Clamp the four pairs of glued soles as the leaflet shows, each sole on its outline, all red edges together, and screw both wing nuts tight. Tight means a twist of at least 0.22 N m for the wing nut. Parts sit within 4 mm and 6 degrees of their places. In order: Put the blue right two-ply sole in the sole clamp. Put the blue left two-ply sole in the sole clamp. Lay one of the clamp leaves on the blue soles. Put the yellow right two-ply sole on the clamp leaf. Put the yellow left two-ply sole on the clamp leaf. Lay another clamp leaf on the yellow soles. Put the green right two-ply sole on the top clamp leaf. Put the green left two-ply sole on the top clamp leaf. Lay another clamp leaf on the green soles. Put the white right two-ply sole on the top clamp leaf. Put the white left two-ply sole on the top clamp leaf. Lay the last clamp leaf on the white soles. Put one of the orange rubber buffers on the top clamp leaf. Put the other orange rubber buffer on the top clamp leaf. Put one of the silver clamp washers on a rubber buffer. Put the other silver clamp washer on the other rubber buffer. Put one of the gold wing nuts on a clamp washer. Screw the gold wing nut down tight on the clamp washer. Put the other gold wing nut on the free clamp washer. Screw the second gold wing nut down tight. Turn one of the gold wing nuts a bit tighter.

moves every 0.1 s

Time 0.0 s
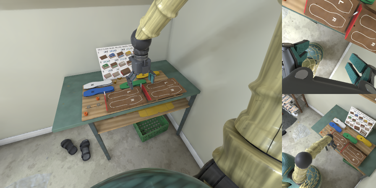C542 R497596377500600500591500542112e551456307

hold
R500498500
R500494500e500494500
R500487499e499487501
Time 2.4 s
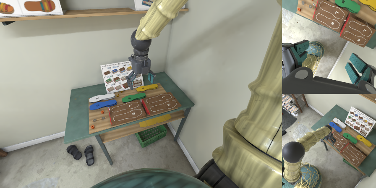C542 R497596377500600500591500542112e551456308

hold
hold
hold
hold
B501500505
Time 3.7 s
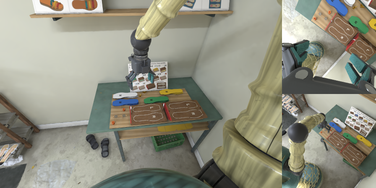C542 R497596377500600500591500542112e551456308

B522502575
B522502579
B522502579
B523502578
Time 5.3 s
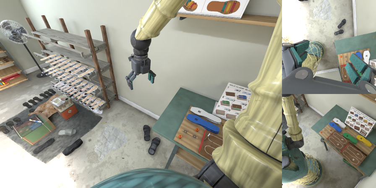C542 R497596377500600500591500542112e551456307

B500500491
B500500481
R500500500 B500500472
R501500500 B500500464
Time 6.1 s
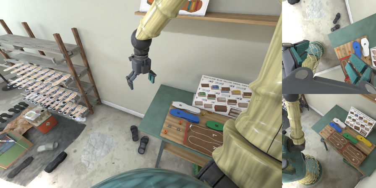C542 R498595377500600500591500542112e551456307

B500500431
R501500499 B500500427
B500500424
B500500421
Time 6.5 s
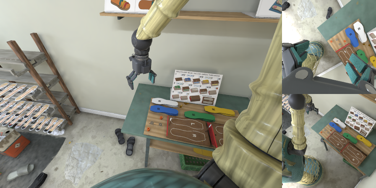C542 R498596377500600500591500542112e552456307

B500500419
B500500418
B500500418
B500500419
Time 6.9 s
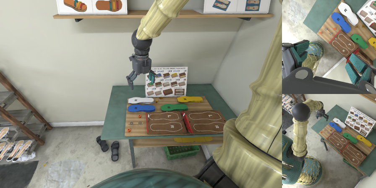C542 R498596377500600500591500542112e552456307

B500500422
B500500425
B500500429
B501500433
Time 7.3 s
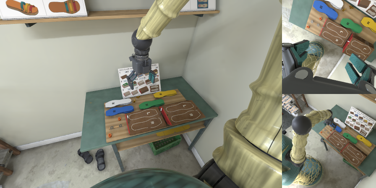C542 R498596377500600500591500542112e552456307

B501500438
B500500444
B500500451
R498499499 B500500459
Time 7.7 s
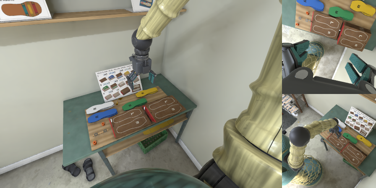C542 R498596377500600500591500542112e552456307

B500500467
B500500475
B500500483
R498500500 B500500492
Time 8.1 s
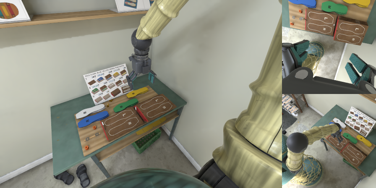C542 R498595377500600500591500542112e551456307

hold
hold
hold
hold
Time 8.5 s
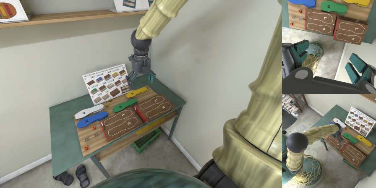C542 R497596377500600500591500542112e551456307

R500496500
R499493500
R493494501500497500500
R486500503500493500500
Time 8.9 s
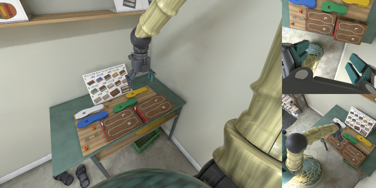C542 R496593378500600500590500543112e551456307

R475515506500488500500
R465529509500483500500
R459536510500480500500
R459537510500480500500
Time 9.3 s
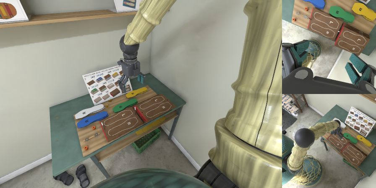C542 R483604381501600500578499563112e543462320

R459537509500480501500
R459537509500479501500
R458537510501479501500
R457538510501480501500
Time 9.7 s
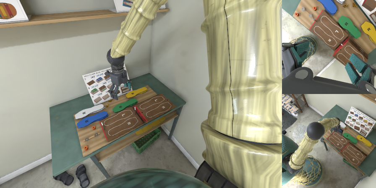C542 R465620386501600500554500584112e529474337

R458537509500480501500e472534533
R458537509500479501500e474537533
R459537510501479501500
R459538510501480501500
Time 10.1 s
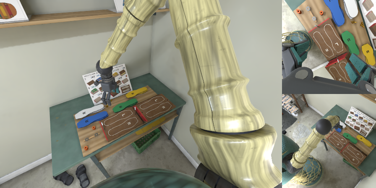C542 R447636391501600500526500597112e516489351

R458538510501480501500
R458537510500479501500
R458537510500479501500
R459538510501480501500
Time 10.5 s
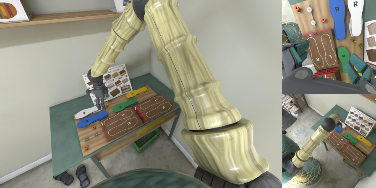C542 R429653396501600499495501600112e504508361

R459538510501480501500
R458537509501480501500
R460536509501480501500
R464533509501482501500e481546510
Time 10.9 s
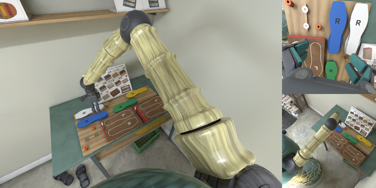C542 R411669400501600499465501594112e492529367

R473524507501487501500e486536507
R483515504501492501500e490521502
R492506501501496501500e495508500
R498501500e499501500
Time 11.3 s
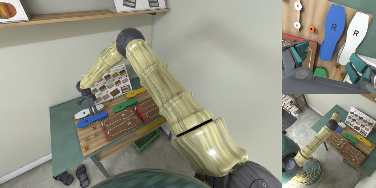C542 R403677402501600500452501588112e487540369

Re500499500
hold
hold
hold
hold
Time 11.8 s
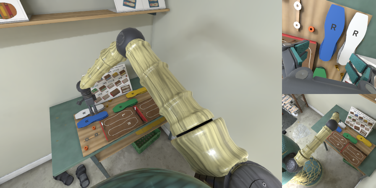C542 R403677403500600500452500588112e487540369

hold
R501499500
hold
hold
R500500500
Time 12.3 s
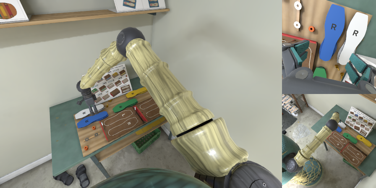C542 R403676403500600500452500588112e487540369

R499506500500500500461
R499517500
R500529500
R500538500
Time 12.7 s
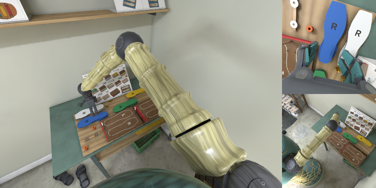C542 R403683403500600500452500588072e485545370

R500539500500501501500
R501533500
R501523500
R500515499
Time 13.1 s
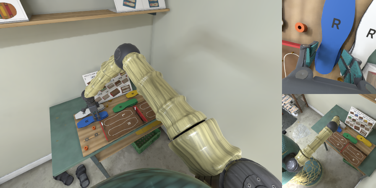C542 R403698403500600500453500588073e482555370

R499509500
hold
hold
R501500499500500500481
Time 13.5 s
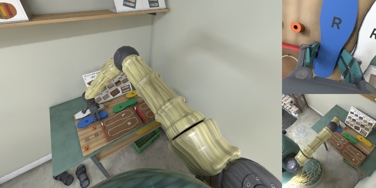C542 R403700403499600500453500588073e482557370

hold
hold
hold
hold
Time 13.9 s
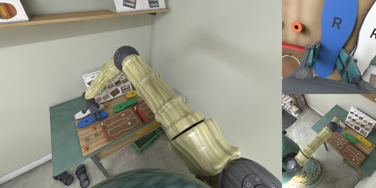C542 R403700403499600500453500588058e482557371

hold
R500489500500500500495
R500474500
R499456500e511468499
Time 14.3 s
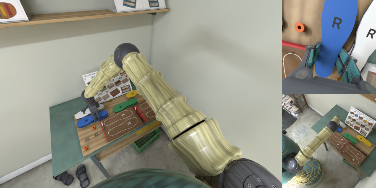C542 R403695403499600500453499588057e483552370

R500446499e514464499
R501443500499502500500e515461497
R503447498499505499500e514462495
R507455496499512499500e511463492
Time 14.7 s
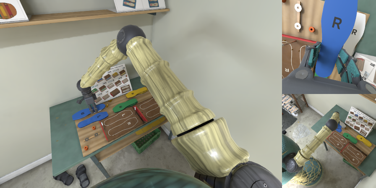C542 R404672403499600500456500590057e488536368

R512464493500521500500e509463489
R520476489499533500500
R526486487499542499500
R529494486499548499500
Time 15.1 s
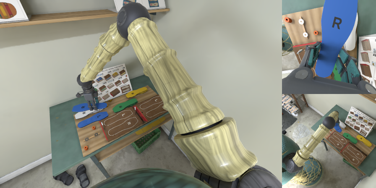C542 R412660398499600500502500600057e490519362

R530498484499552499500
R532499483499554499500
R533499484500554499500
R533499484500553499500
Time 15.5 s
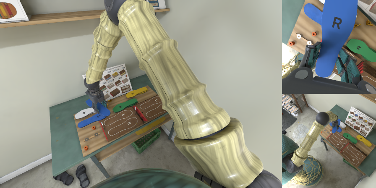C542 R425660391500600500574500568057e485506351

R532499484500553499500
R531499484499553500500
R531500483499553500500e489485479
R532500483500553499500e489486479
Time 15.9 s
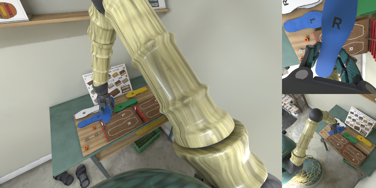C542 R439660384499600500600501492057e480498340

R531500483500553499500e488488479
R529502484500550499500
R527506486500545499500
R521515489499535500500
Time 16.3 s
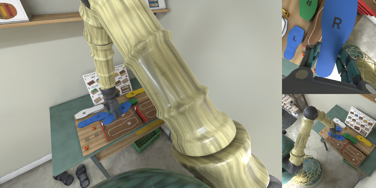C542 R452662377500600500567500425057e474494333

R514524493500524500500
R508534497500512499500
R502539499500504499500
R500534499
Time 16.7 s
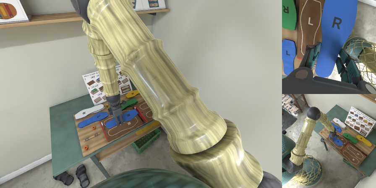C542 R456676375500600499548499412057e470504339

R500524499
R500511499
R500503499
hold
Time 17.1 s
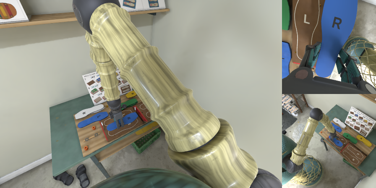C542 R456683374500600500548500412057e469510342

hold
R500506500
R500515500
R499523499
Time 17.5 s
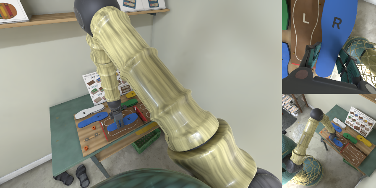C542 R456686375500600500548500412057e468512344

R499527498
R499523499501500500500
R500515500
R501509499
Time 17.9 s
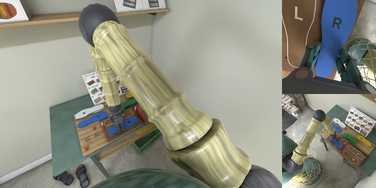C542 R456696374500600500548500412057e467521347

R500505499500500500517
hold
R500501500
hold
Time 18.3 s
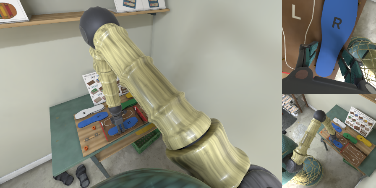C542 R456697374500600500548500412074e466522348

hold
hold
R500487500
R500473500
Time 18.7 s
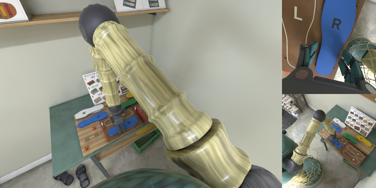C542 R456693374500600500548500412074e467521347

R498458500
R495451500
R486456503
R475466506500499500538e495479476
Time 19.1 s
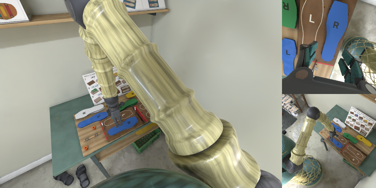C542 R451675375500600501548501412074e467505337

R462479511e488494481
R454489514499499500500e487505491
R448496515499498500500e491512502
R445499516500498500500e497516512
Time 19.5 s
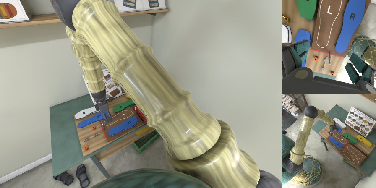C542 R431670382501600500550499413112e463506333

R443501515500498500500e500520517
R442500515500498501500e500523519
R442500516501498501500e499525518
R444500516501498501500e497528518
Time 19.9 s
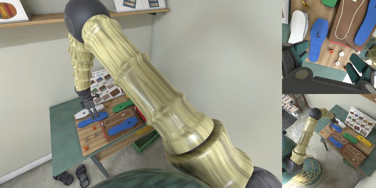C542 R406670389501600500552499415112e462516340

R450503514e496530516
R457507512500499501500e497532516
R470514508e496530513
R482519505
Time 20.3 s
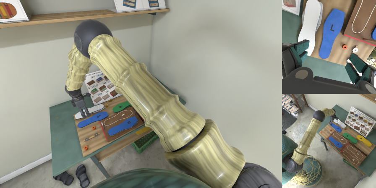C542 R390674394501600499553499415112e460530347

R492519501
R498515499
R500508499
hold
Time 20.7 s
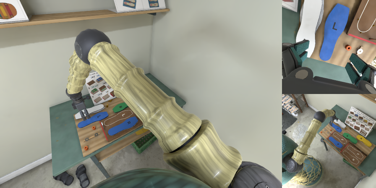C542 R388680394500600500553500415112e458536348

hold
hold
R501510500500499500461
R501523501e498518505
R501534501e502528512
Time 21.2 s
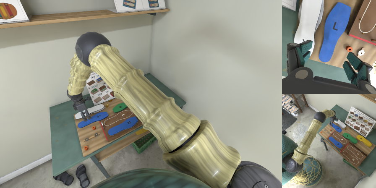C542 R389684395500600500554500416089e457539349

R501539501501500500500e501532512
R501535500e497528506
R501527500e497522503
R501518500
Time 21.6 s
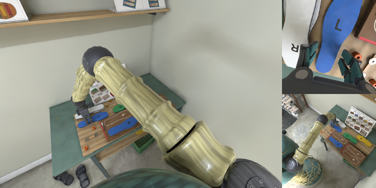C542 R389699395501600500554500416073e457552352

R501512500
R500506499
hold
hold
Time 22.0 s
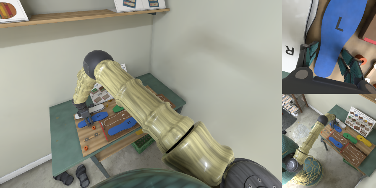C542 R389702395500600501554500416073e457554352

R500499500500500500481
hold
hold
hold
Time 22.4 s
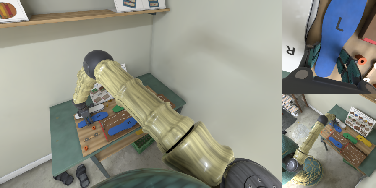C542 R389702395500600501554500416059e457554352

hold
hold
R500501500500500500495
R500499500
R500490500
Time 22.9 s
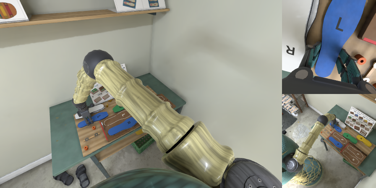C542 R389702395500600501554500416057e457554352

R500478500
R506466500
R514462500
R527469501
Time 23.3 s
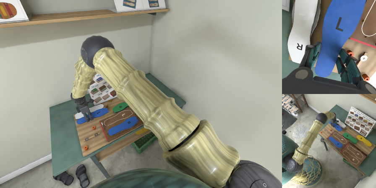C542 R393688395500600501554501416057e460542351

R539480502e524469509
R549490503e529472512
R556495503e529476512
R558496502e530478512
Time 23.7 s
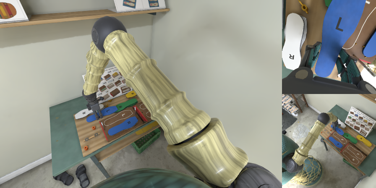C542 R415684395500600501554501416057e471529355

R557495502
R555496503
R551497502499499499500
R538498502
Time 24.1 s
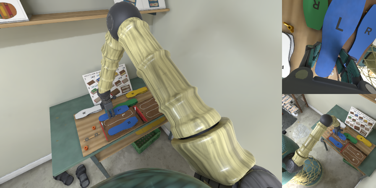C542 R438682396500600500555501416057e484520359

R524499501
R510499500
R502499500
hold
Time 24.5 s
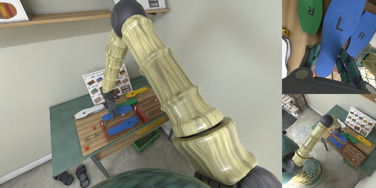C542 R443682396500600500555500416057e487519360

hold
R501507500
R500515500
R499524499e493519506
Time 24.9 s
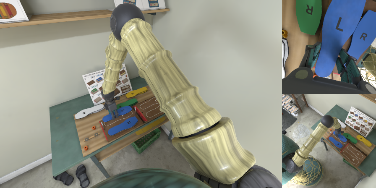C542 R442687396500600500555500416057e486521361

R499528499501501500500e492523507
R500523500e492518504
R501515500e494512502
R500509499500500500500e496508501
